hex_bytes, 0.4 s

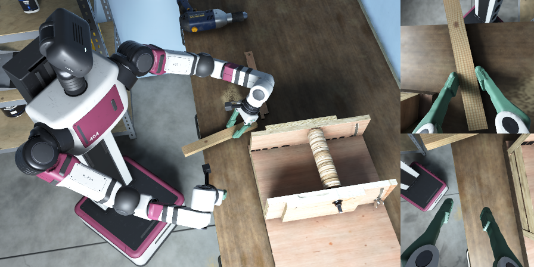R -24 1334 554, 12 88 46, 97 0 -25, 58. L 57 1382 825, -44 88 -20, -41 0 91, 34. Camera 1407, -4 86 51, 100 5 0

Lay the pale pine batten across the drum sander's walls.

7FB8007FE8008008006BA86F73282C93C7B85B1C20
